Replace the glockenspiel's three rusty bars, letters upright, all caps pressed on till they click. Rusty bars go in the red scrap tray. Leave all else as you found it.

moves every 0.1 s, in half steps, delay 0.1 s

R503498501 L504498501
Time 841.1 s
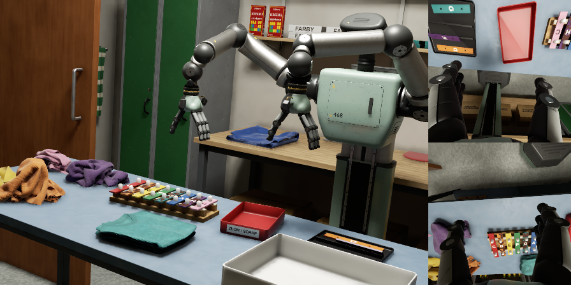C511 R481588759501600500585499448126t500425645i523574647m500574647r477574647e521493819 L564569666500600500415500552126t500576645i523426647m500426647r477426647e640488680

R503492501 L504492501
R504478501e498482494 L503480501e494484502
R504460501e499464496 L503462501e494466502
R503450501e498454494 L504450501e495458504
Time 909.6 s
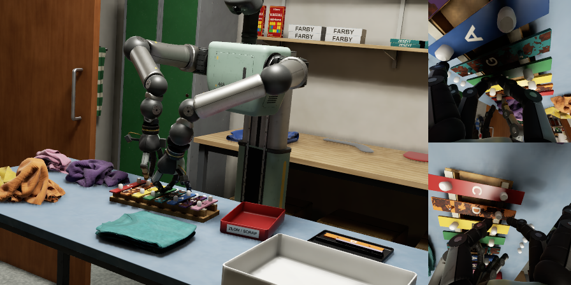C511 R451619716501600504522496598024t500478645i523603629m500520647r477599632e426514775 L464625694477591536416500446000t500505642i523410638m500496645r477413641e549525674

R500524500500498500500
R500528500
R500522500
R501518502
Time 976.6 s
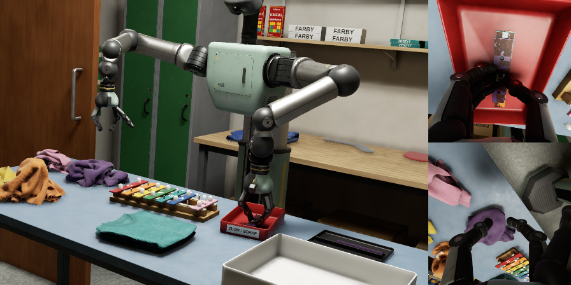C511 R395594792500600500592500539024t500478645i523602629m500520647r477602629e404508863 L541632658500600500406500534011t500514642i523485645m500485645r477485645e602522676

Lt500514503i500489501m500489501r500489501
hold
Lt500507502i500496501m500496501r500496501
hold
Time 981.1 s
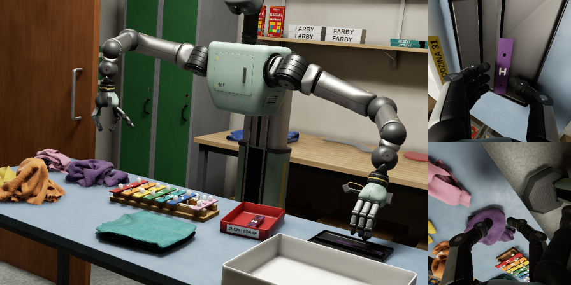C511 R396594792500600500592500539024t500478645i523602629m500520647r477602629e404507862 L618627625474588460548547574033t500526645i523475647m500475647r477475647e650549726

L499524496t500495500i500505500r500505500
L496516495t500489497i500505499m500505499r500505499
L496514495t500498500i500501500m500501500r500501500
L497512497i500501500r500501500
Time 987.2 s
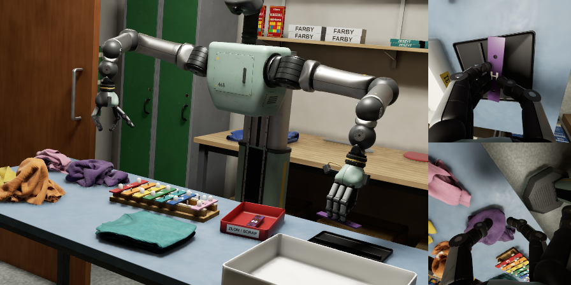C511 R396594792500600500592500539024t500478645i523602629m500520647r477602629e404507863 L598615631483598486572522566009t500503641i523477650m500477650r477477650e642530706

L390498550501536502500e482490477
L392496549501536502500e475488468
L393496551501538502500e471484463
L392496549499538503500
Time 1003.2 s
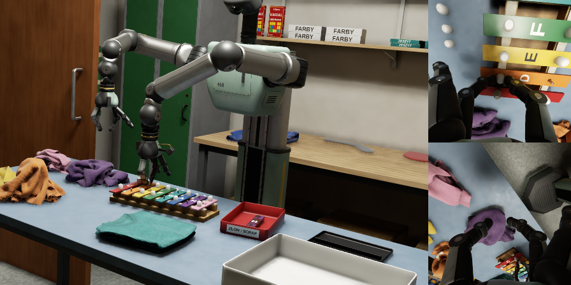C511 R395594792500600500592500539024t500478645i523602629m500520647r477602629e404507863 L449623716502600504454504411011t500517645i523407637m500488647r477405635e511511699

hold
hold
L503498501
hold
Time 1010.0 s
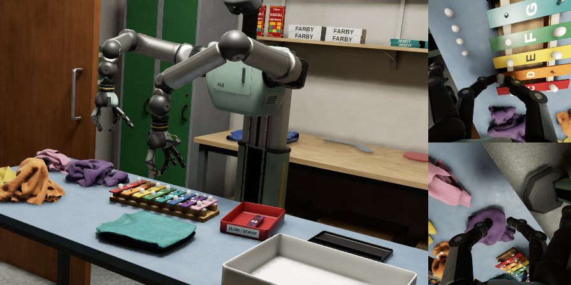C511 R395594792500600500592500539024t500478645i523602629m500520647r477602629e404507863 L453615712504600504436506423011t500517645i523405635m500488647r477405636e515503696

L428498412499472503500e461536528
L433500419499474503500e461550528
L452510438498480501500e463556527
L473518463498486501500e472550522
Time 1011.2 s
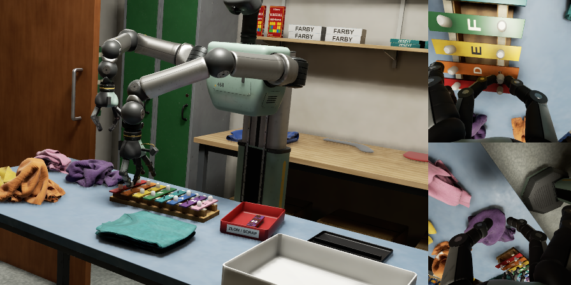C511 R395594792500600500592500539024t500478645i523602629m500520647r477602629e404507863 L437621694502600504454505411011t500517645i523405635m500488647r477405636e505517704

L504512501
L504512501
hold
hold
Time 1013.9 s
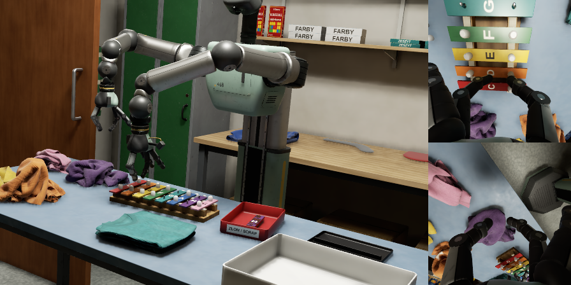C511 R395594792500600500592500539024t500478645i523602629m500520647r477602629e404507863 L445615700502600503447504415023t500522645i523398629m500480646r477401632e511511699

L596498571503526501500
L596498571502526499500
L593498570501526497500r500496496
L595500569501526497500
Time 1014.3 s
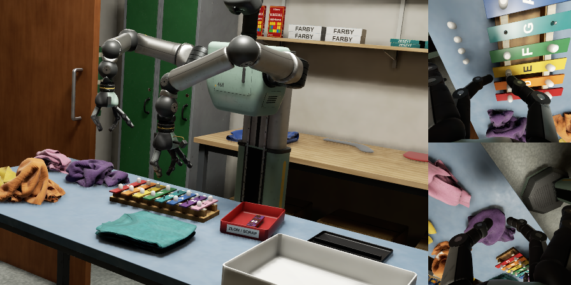C511 R395594792500600500592500539024t500478645i523602629m500520647r477602629e404507863 L468615716503600503430504429024t500522645i523398629m500480646r477401632e525505688

L595504569502528499500
L581526557500526500500
L562554545500520500500
L537564528502514499500
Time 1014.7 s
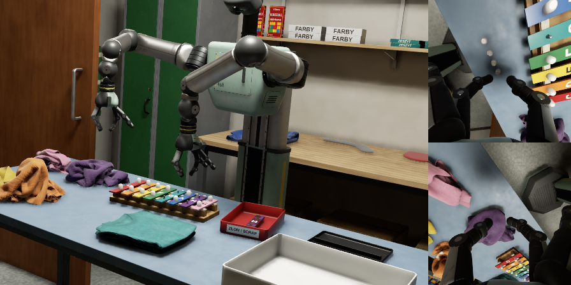C511 R396594792500600500592500539024t500478645i523602629m500520647r477602629e404507863 L484621728503600502418503443024t500522645i523398629m500480646r477401632e528508685

L516554509502508499500
L504532501
L502512499
hold
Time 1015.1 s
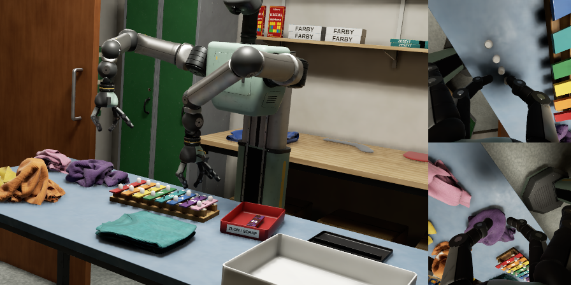C511 R395594792500600500592500539024t500478645i523602629m500520647r477602629e404507863 L486629729503600503416504446024t500522645i523398629m500480646r477401632e526514685

hold
L503514497
L504532494e494520502
L504534494e492516503
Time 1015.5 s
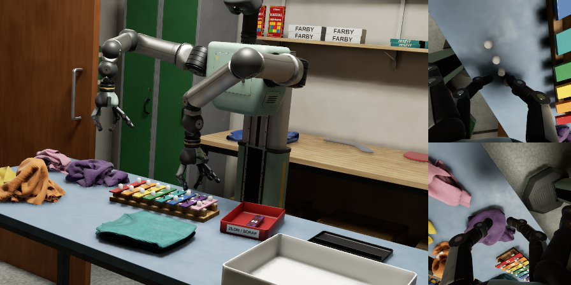C511 R395594792500600500592500539024t500478645i523602629m500520647r477602629e404507863 L486631729504600503416504446024t500522645i523398629m500480646r477401632e526515685

L503524497e494516502
L503512501
hold
hold
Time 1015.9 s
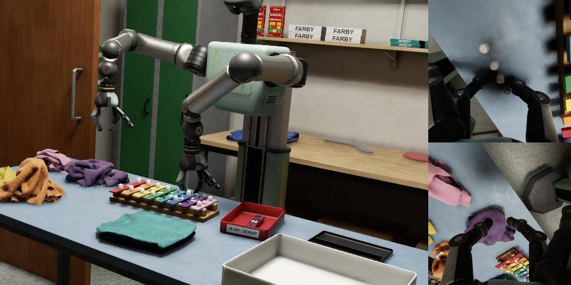C511 R395594792500600500592500539024t500478645i523602629m500520647r477602629e404507863 L486636729503600502416504446023t500521645i523398629m500480646r477401632e525518685

hold
Lt500497500m500503500r500497497
Lt500495500m500504500
Lm500504500
Lt500495500m500504500
Lt500495500m500504500
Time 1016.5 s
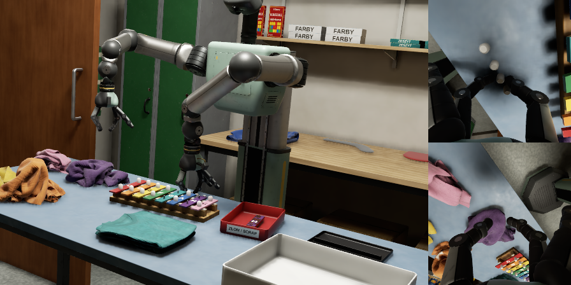C511 R395594792500600500592500539024t500478645i523602629m500520647r477602629e404507863 L486636729503600502416504446017t500518645i523398629m500483646r477401632e525518685

L504498499m500504500
Lt500498500m500501500
Lt500499499i500501501m500503498r500497498
Li500502502r500499499
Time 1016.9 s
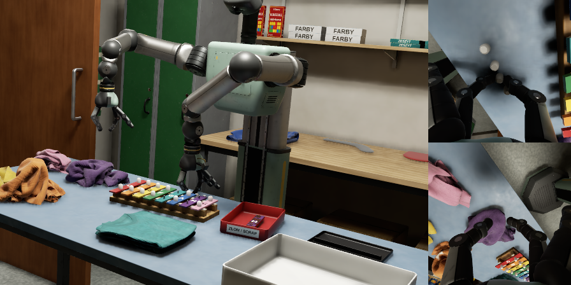C511 R395594792500600500592500539024t500478645i523602629m500520647r477602629e404507863 L486636729503600503416504446012t500515645i523398629m500485647r477401633e525518685

Lt500498499i500503502m500505499
Li500503502m500504499r500501501
Lm500503500r500503502
Li500504503
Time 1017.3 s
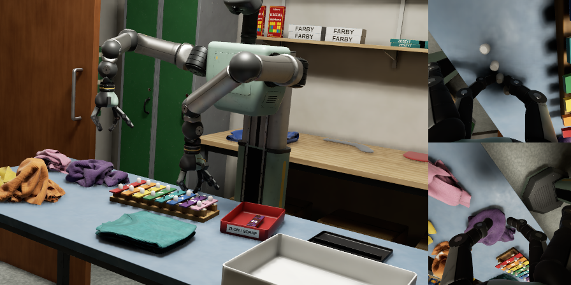C511 R395594792500600500592500539024t500478645i523602629m500520647r477602629e404507863 L486636729503600503416504446011t500516645i523401632m500486646r477400632e525518685

hold
Lm500504499r500502501
L503492501
L503482501
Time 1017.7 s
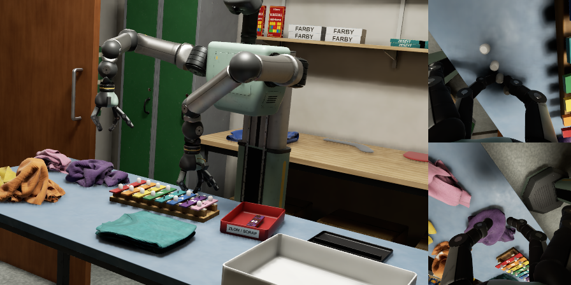C511 R395594792500600500592500539024t500478645i523602629m500520647r477602629e404507863 L486636729503600503416504446011t500515645i523404635m500486647r477404634e525518685

L502468499
L503456501500498500500
L501438496500494500500
L498418488500488500500
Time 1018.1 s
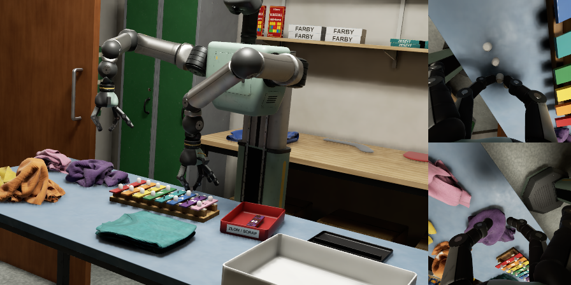C511 R395594792500600500592500539024t500478645i523602629m500520647r477602629e404507863 L486629729503600503416504445011t500515645i523405635m500486647r477405635e527513685

L489422461499476498500
L477454425499460498500e537472485
L468482399500450500500e535492484
L468496393500452500500e523506488
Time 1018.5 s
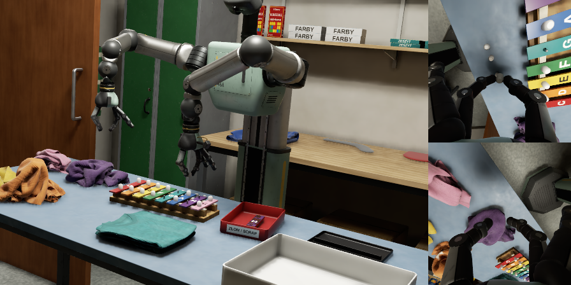C511 R395594792500600500592500539024t500478645i523602629m500520647r477602629e404507863 L483615720503600503428504431011t500515645i523405635m500486647r477405635e534504682

L474506410500460500500e512512492
L485516442500472500500
L492516471498484501500
L499508490498494501500
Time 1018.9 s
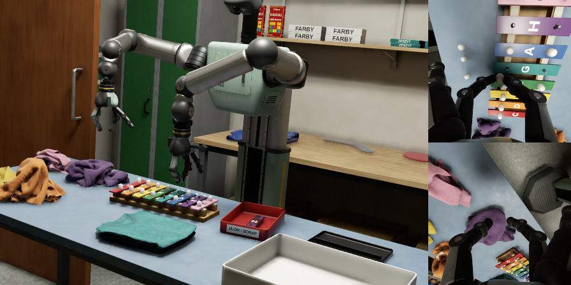C511 R395594792500600500592500539024t500478645i523602629m500520647r477602629e404507863 L477617701503600504453505412011t500515645i523405635m500486647r477405635e538507680

hold
hold
hold
L503508497
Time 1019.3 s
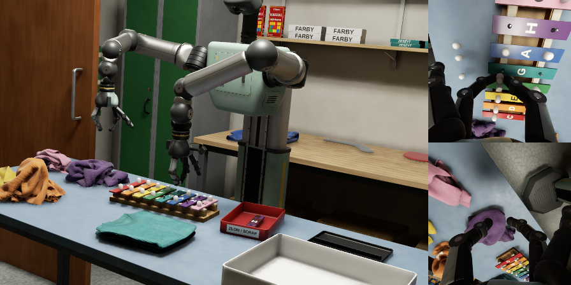C511 R395594792500600500592500539024t500478645i523602629m500520647r477602629e404507863 L477617700502600504454504411011t500515645i523405635m500486647r477405635e538507680

L502518493
L501520496
L502518499
L502516499
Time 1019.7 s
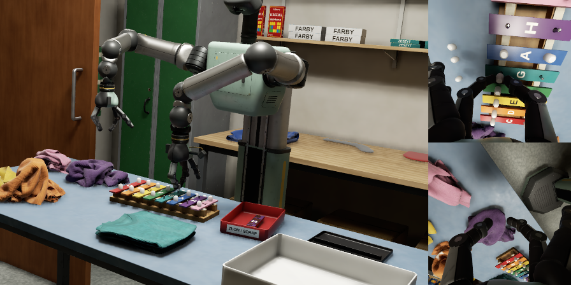C511 R395594792500600500592500539024t500478645i523602629m500520647r477602629e404507863 L476622699502600504454504411011t500515645i523405635m500486647r477405635e537510680

L503512501
L503506501
hold
hold
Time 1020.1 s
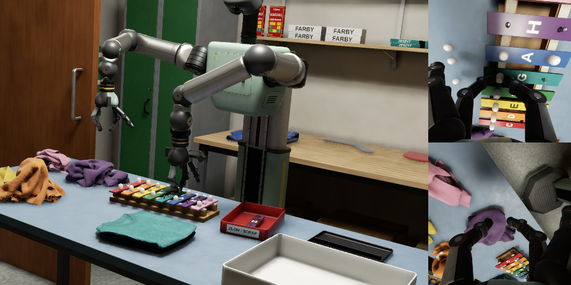C511 R395594792500600500592500539024t500478645i523602629m500520647r477602629e404507863 L476623699502600504454504411011t500515645i523405635m500486647r477405635e536511680

hold
Lt500499500m500502499
L503496501t500499500m500501500
Lt500501500m500499500
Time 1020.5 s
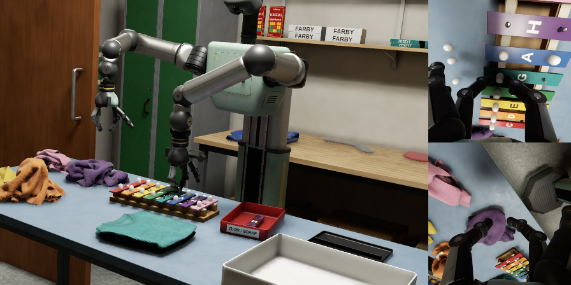C511 R395594792500600500592500539024t500478645i523602629m500520647r477602629e404507863 L476623699502600504454504411012t500516645i523405635m500486647r477405635e536511680

L503496501
Lt500501500m500498500
Lt500502500
L504498499t500505500i500499500m500495500
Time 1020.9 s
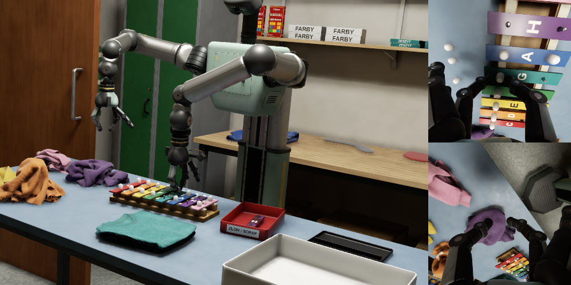C511 R395594792500600500592500539024t500478645i523602629m500520647r477602629e404507863 L476623699502600504454504411014t500517645i523405635m500485647r477405635e536511680

Li500496497r500496497
Li500495496r500494496
Li500496496
L503490501r500496497
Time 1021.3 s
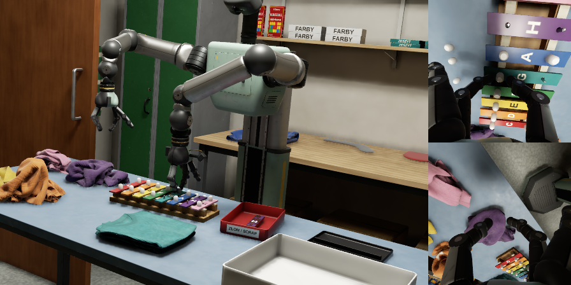C511 R395594792500600500592500539024t500478645i523602629m500520647r477602629e404507863 L476623699502600504454504411023t500521645i523402634m500480647r477399631e536511680

L503472501
L503462508500504500500r500499499
L504462520500510500500
L507472546500520500500
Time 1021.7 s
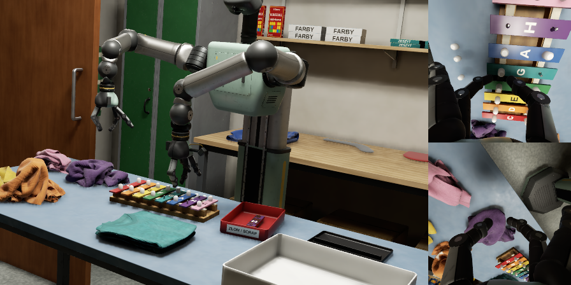C511 R395594792500600500592500539024t500478645i523602629m500520647r477602629e404507863 L477616701502600504451504413024t500522645i523403634m500480647r477399630e538507680

L508486580500532500500i500496497r500498498
L510496604500540500500r500498498e459490522
L512500612500542500500e449492530
L512518597500540500500i500496496e448506528
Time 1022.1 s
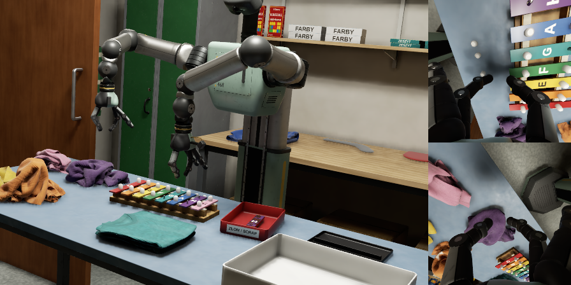C511 R395594792500600500592500539024t500478645i523602629m500520647r477602629e404507863 L478615721503600502429504430024t500522645i523401632m500480647r477399631e530504685

L508548573503536501500e449532525
L506564544503526501500i500496497
L506558517500516500500
L503538503
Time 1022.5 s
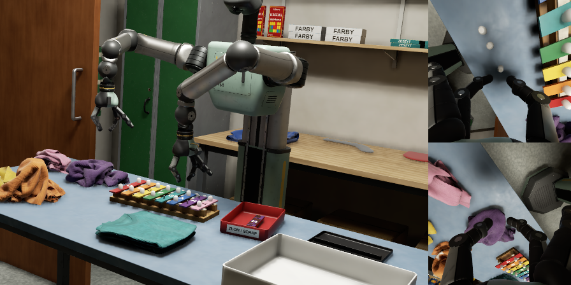C511 R395594792500600500592500539024t500478645i523602629m500520647r477602629e404507863 L479627732504600502416504446024t500522645i523399630m500480647r477399631e521512689

L504516499
hold
hold
hold
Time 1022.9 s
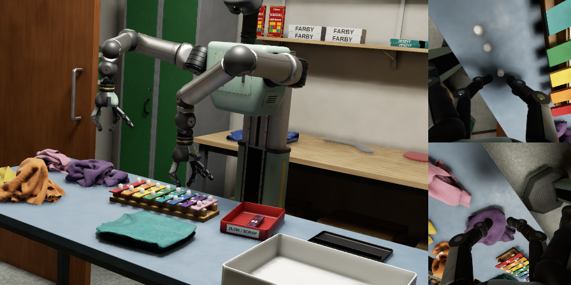C511 R395594792500600500592500539024t500478645i523602629m500520647r477602629e404507863 L479629732504600502416504446024t500522645i523397629m500480647r477399631e521513689

hold
hold
L500498500
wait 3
L503512501
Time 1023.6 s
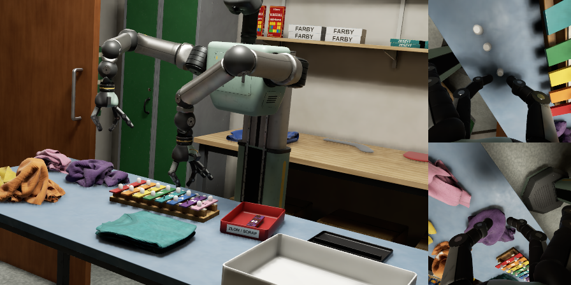C511 R395594792500600500592500539024t500478645i523602629m500520647r477602629e404507863 L479629732504600502416504446024t500522645i523397629m500480647r477399631e521513689

L503524503
L505526503
L503522501
L502518499
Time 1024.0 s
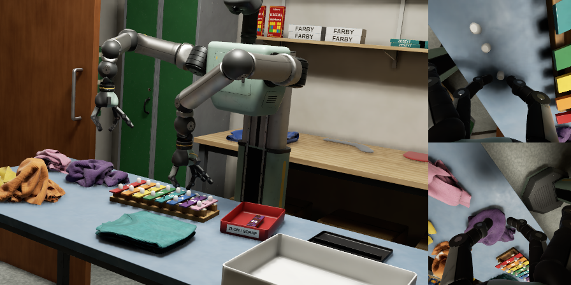C511 R395594792500600500592500539024t500478645i523602629m500520647r477602629e404507863 L479633732504600502416505446024t500522645i523397629m500480647r477399631e520516689

L502514499
hold
hold
L507502502t500499500m500503500r500498498
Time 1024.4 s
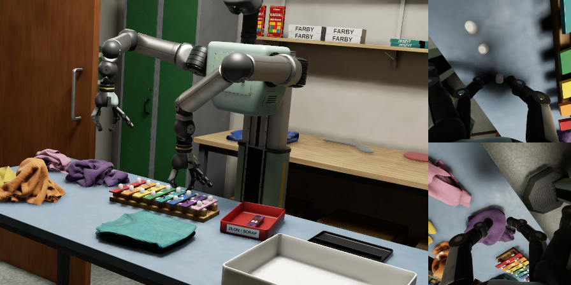C511 R395594792500600500592500539024t500478645i523602629m500520647r477602629e404507863 L479636732504600502416504446023t500521645i523397629m500480647r477399631e519518690

L508502504t500495500m500506500
Lt500495500
L505504503502502499500m500506499
Lt500496500m500506499
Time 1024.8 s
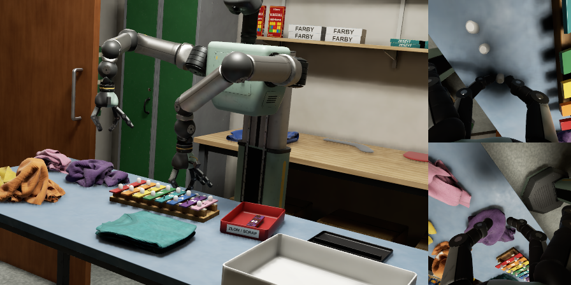C511 R395594792500600500592500539024t500478645i523602629m500520647r477602629e404507863 L479636732503600502416504446014t500518645i523397629m500486647r477400632e519519689

Lt500496501m500506500
Lt500499500i500501501m500501500
Lt500499499i500503503m500502498r500499499
L507502502i500505504m500503498r500501500
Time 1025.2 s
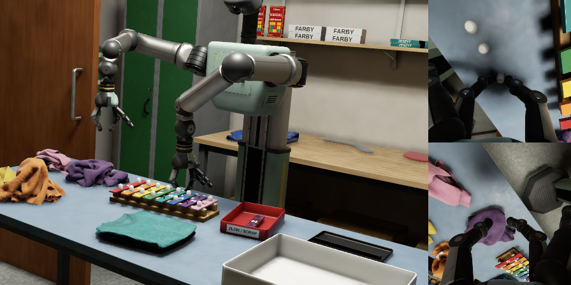C511 R395594792500600500592500539024t500478645i523602629m500520647r477602629e404507863 L479636732503600502416504447012t500517645i523397629m500487647r477400632e519518689

L507492502t500496499m500505498
L504478501
L503462501500498500500i500503502m500504499r500498498
L502448499
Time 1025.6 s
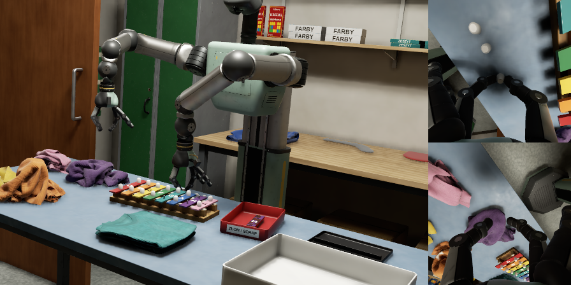C511 R395594792500600500592500539024t500478645i523602629m500520647r477602629e404507863 L480633732504600502416504446011t500517645i523402633m500488646r477405636e520517689

L500428494500494500500e516446497
L498416482500490500500
L490434446500482500500
L483466411500474500500
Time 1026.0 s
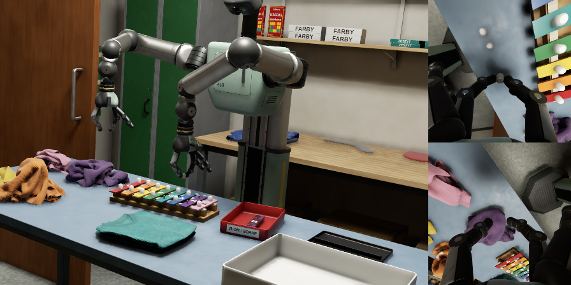C511 R395594792500600500592500539024t500478645i523602629m500520647r477602629e404507863 L479618730503600502419504442011t500516645i523404634m500487647r477406636e524507688

L476488392502470499500
L475498388502470499500
L476500390500470500500e514504491
L477500389498472501500
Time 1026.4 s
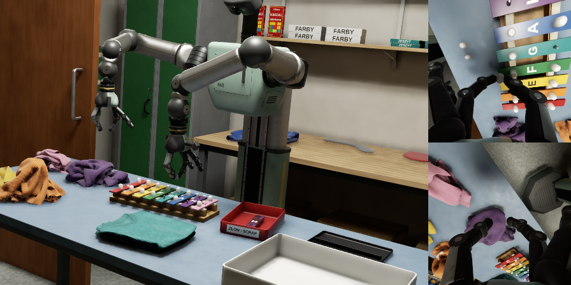C511 R395594792500600500592500539024t500478645i523602629m500520647r477602629e404507863 L473615706503600504434505425011t500516645i523404634m500487647r477406636e532505683

L476498392498472501500
L481502399498474501500
L485510423498480501500
L491518454498488501500
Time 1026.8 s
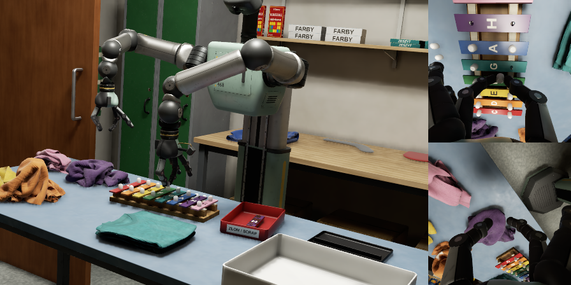C511 R395594792500600500592500539024t500478645i523602629m500520647r477602629e404507863 L467616682502600504451505413011t500516645i523404634m500487647r477406636e533508682

L498514482498494501500
hold
hold
L503498501500500500500
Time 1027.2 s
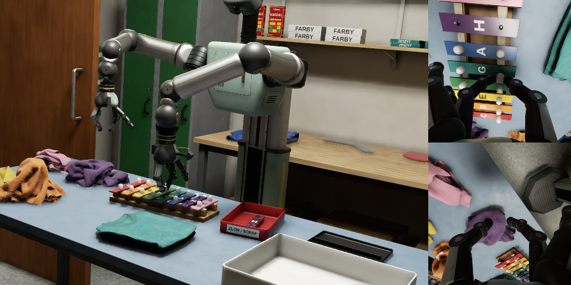C511 R395594792500600500592500539024t500478645i523602629m500520647r477602629e404507863 L467618680502600504454504411011t500516645i523404634m500487647r477406636e532510682

hold
hold
L501508502
L499518504
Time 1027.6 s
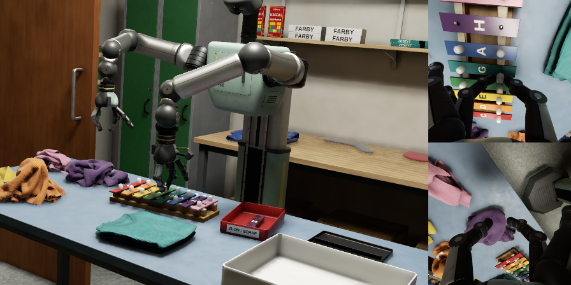C511 R395594792500600500592500539024t500478645i523602629m500520647r477602629e404507863 L466618680502600504454504411011t500516645i523404634m500487647r477406636e532510682

L501520504
L503516501
L504514499
L504512499
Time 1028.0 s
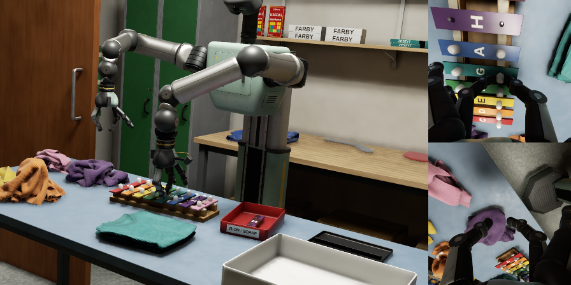C511 R395594792500600500592500539024t500478645i523602629m500520647r477602629e404507863 L466622680502600504454504411011t500516645i523404634m500487647r477406636e531513683

hold
L503502501
hold
hold
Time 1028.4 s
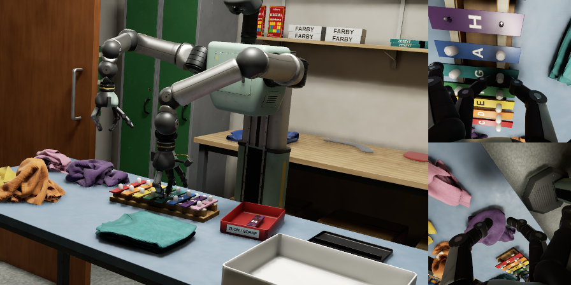C511 R395594792500600500592500539024t500478645i523602629m500520647r477602629e404507863 L466624680502600504454504411011t500516645i523404634m500487647r477406636e530514683

L503498501t500498499i500501501m500504499r500497497
L503496501t500499500m500501500r500499499
Lt500501500i500499500m500499500r500499500
L502496499i500500499
